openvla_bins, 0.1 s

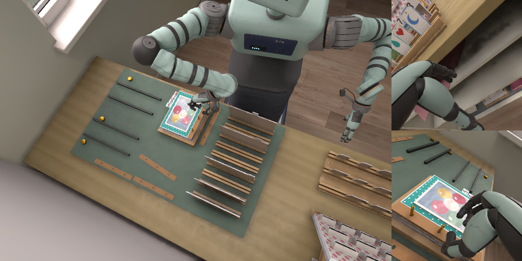R 14 -74 1086, 1 63 78, -88 -37 30, 16, tips 13 19 91, 14 59 92, 5 37 62. L 632 -5 1137, 10 37 92, 26 -91 33, 81, tips 13 10 103, 18 -89 104, 3 -90 105. Base. Camera 1832, -10 -37 -92

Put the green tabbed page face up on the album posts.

128 127 125 131 131 127 52 128 128 128 128 128 128 128 128 128 128 128 128 128 128 128 255 128 128 128 128 128 128 128 128 128 128 128 128
